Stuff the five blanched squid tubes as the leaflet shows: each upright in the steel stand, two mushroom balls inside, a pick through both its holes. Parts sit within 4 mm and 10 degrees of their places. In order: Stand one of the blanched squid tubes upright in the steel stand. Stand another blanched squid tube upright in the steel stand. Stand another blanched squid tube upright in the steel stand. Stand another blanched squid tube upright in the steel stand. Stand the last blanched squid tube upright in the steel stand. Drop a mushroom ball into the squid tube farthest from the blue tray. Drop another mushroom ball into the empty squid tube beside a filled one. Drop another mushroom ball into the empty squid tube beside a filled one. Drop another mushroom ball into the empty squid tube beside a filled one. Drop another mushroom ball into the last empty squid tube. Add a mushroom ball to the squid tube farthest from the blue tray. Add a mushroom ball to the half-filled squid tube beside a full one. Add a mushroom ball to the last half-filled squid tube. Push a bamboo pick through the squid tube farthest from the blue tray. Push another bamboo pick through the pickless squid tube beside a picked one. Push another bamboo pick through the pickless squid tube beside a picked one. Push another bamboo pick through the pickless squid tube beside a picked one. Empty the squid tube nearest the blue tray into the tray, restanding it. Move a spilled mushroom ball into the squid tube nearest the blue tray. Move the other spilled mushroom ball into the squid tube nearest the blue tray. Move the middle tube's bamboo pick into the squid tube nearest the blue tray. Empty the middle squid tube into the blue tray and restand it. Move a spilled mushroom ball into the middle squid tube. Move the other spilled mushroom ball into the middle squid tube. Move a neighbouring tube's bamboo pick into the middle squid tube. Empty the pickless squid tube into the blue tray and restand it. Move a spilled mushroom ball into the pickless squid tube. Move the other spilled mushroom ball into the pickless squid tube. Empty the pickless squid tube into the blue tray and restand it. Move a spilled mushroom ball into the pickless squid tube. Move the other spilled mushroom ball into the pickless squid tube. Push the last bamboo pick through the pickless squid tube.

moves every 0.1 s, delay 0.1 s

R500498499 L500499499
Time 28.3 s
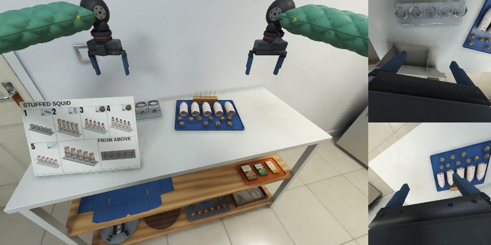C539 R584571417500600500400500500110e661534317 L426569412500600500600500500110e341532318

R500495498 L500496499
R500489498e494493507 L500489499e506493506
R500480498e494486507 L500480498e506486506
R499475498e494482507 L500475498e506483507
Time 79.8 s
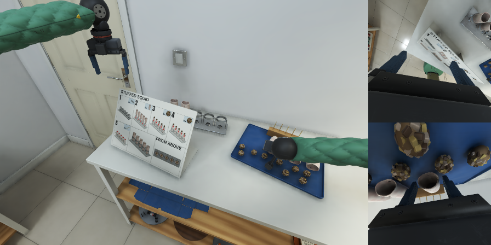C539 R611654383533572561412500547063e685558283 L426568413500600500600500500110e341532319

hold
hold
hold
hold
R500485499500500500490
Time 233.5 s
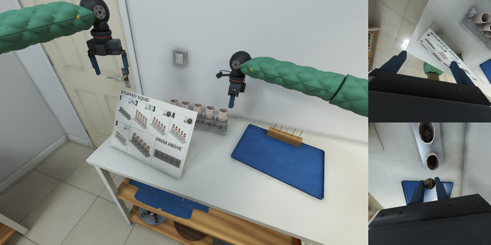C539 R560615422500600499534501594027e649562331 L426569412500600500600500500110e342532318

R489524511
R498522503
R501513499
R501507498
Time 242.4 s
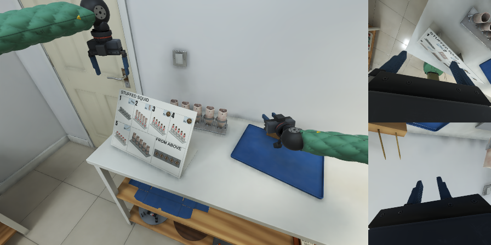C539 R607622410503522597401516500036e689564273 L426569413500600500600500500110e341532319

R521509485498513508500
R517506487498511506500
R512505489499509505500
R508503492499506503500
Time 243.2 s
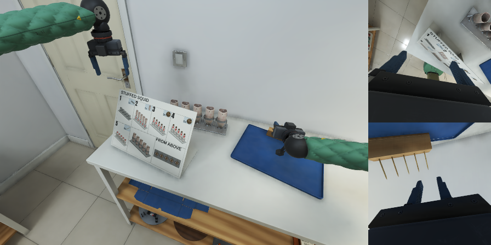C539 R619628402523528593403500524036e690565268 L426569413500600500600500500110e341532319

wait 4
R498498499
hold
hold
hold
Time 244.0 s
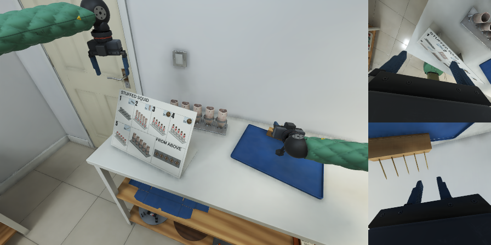C539 R619628402523528593403500524036e690565269 L426569413500600500600500500110e341532319

R501504505500501500493
R502510511500501500484e493501521
R503514515e492505522
R503514516500501500482e492505522
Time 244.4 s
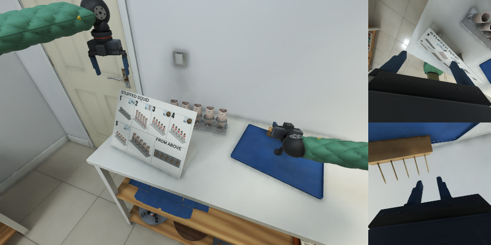C539 R619631405524528593403500525036e689565272 L426569413500600500600500500110e341532320

R504513516500501500500
R504508517
R504505515
R503503514
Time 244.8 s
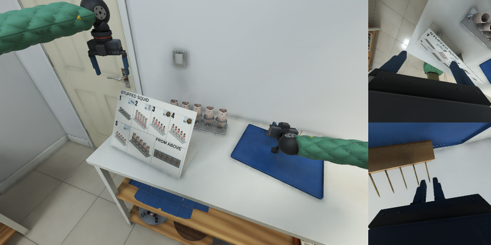C539 R622637413525528593403500526018e687567277 L426569413500600500600500500110e341532319

R501501510
R500499504
R500498500
hold
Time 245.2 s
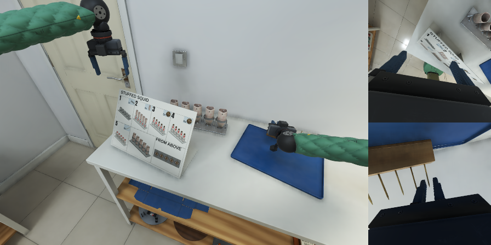C539 R622638416525528593403500526018e686568280 L426569413500600500600500500110e341532319

R499498499501500500482
R499498499
hold
hold
hold
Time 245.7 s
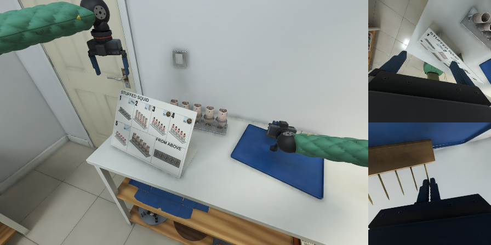C539 R623638416525527593403499526002e686568280 L426569413500600500600500500110e341532319

hold
hold
hold
R499485499
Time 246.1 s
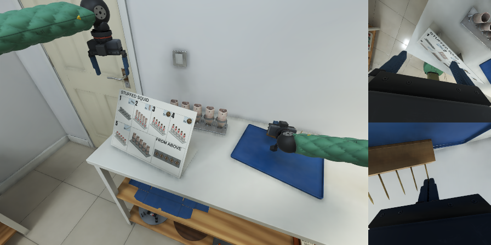C539 R623638416525527593403499526001e686568280 L426569413500600500600500500110e341532319

R499471499
R499461498e502486498
R495459498500499499500
R480463500498497496500
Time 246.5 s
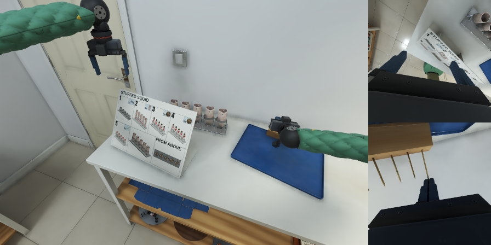C539 R623631416525528593403499526001e687565277 L426569412500600500600500500110e341532319

R463474502497494494500
R458484503496491490500
R461490502495488488500e490493523
R466492501494487487500e492490520 Le504501505
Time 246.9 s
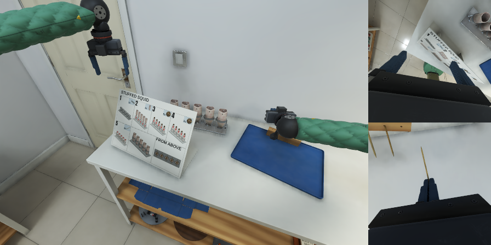C539 R611617417520529594402509518001e686561281 L426569413500600500600500500110e341532319

R468492500494487486500e492490519
R467493500495486486500e491492520
R467493500496486487500e491490520
R467494501496485487500e490490520 Le505503506
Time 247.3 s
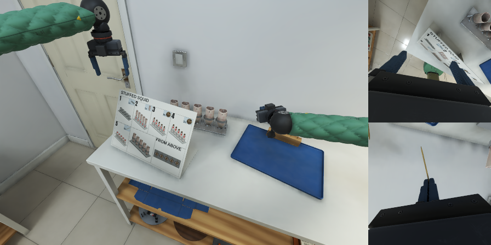C539 R597615418508534594404529498001e683557287 L426569412500600500600500500110e341532319

R468494501496486487500e490488520
R468495500497485486500e488488521 Le505503506
R467495500498485486500e488487522
R468496500498485487500e488488521
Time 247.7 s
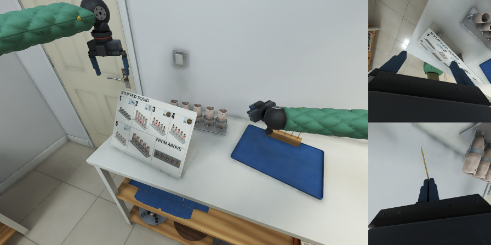C539 R585614418497538592413544479001e680552293 L426570412500600500600500500110e341532319

R468495500499485487500e485488523
R468496500500485487500e485486523
R467496500500484487500
R468497500500485488500
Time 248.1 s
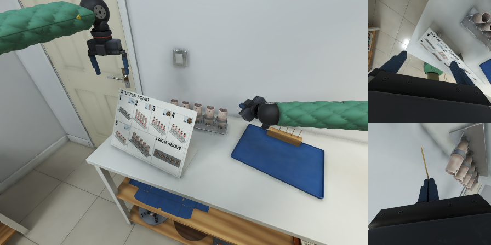C539 R570612419483542589432561459001e676546300 L426569412500600500600500500110e341532319

R468498500501485488500
R468497500502484488500e482484523
R468497499503484488500e481482523
R468498499503484489500e477483525
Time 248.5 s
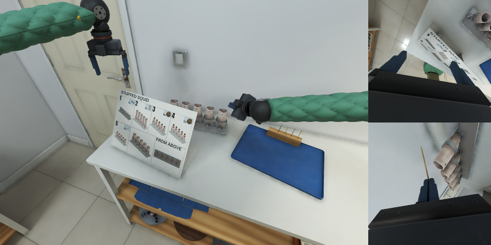C539 R557612419471545585456572447001e670540307 L426569412500600500600500500110e341532319

R468499499503484489500
R468499500504484489500
R469499500505484489500
R468500499505484489500
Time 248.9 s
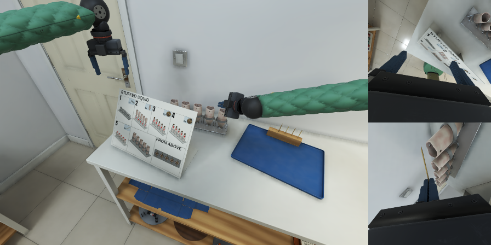C539 R543611420460546579481580443001e663532315 L426569412500600500600500500110e342532319

R469500499505484490500e473485524
R469500499506484490500
R469500499507484490500
R469501499507484491500
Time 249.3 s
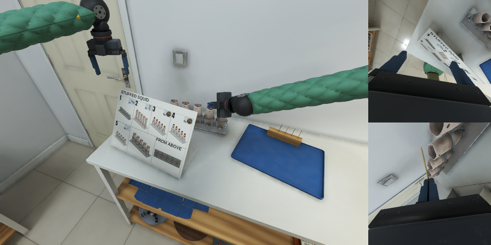C539 R530612420449547572507585449001e654526322 L426569412500600500600500500110e342532318

R470502499508484491500
R470502499508484492500
R469502499508484492500
R467502499509484492500
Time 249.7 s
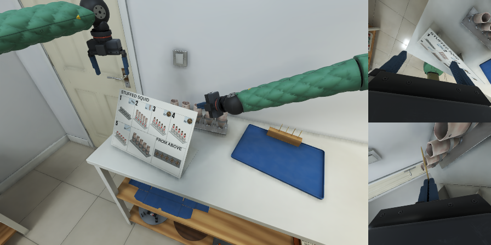C539 R517614420439547564529588463001e646524329 L426569412500600500600500500110e342532318

R463504499509485493500
R456509502507489495500e464514529
R451515505504493497500e456518533
R450521510e452524534
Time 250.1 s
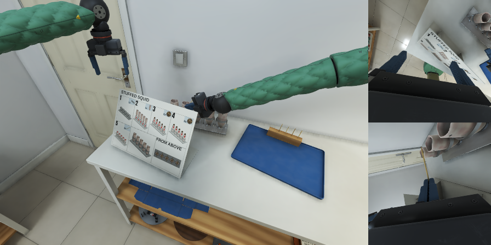C539 R501616420432547556544588480001e634525338 L426569412500600500600500500110e342532318

R454526513501499500500e454530531
R462524512e459531526
R472518509
R483510506
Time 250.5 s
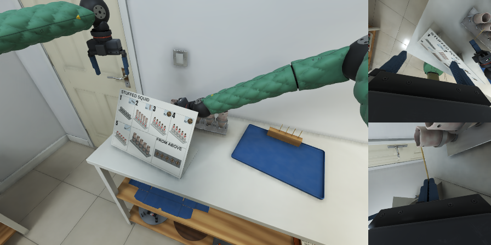C539 R481627425430547554546587484001e618533349 L426569412500600500600500500110e342532318

R491505502
R496501501
R497500500
hold
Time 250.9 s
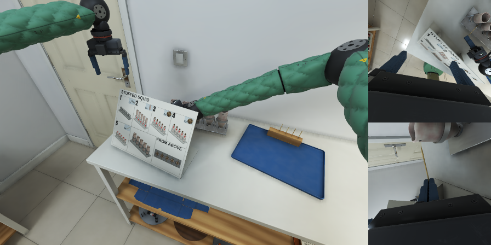C539 R476630428431546555546587484001e612537352 L426569412500600500600500500110e342532318

R500499499
hold
hold
hold
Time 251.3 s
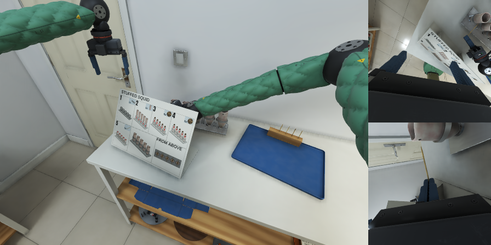C539 R475631428431547555546587484001e612537353 L426569412500600500600500500110e342532318

hold
hold
R503499498
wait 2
R501498499
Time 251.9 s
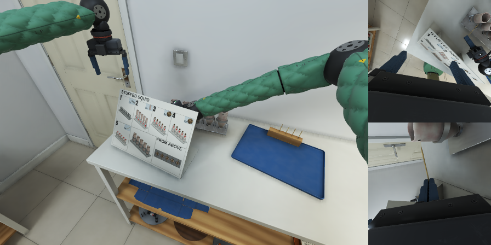C539 R476631428431547555546587484001e612537352 L426569412500600500600500500110e342532318

hold
hold
R502498502500501500500
R503498506
R504498509500501500500
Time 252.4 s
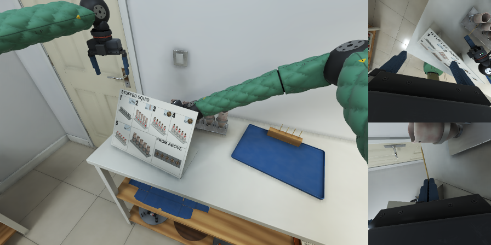C539 R476631429431547555546587483001e612537352 L426569412500600500600500500110e342532318

R504498510
R505498511
R506498512
R507498514
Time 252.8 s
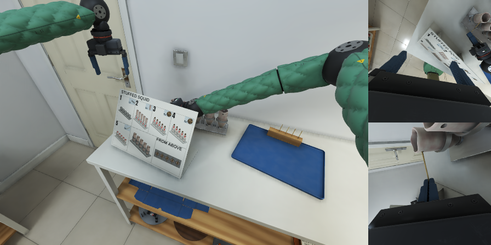C539 R477631433431547556546587483001e612538353 L426569412500600500600500500110e342532318

R507498516
R507498516
R507498515
R507498514
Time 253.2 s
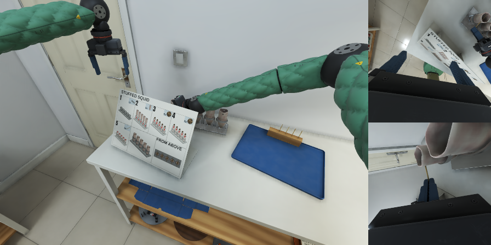C539 R480631440431547556546587483001e612539353 L426569412500600500600500500110e342532318

R507498514
R505499509
R503499503500500500512
hold
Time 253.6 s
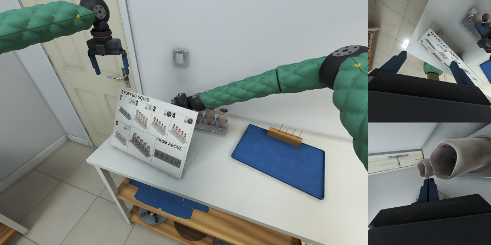C539 R482631445431547556546587483001e612541353 L426569412500600500600500500110e342532318

hold
hold
hold
hold
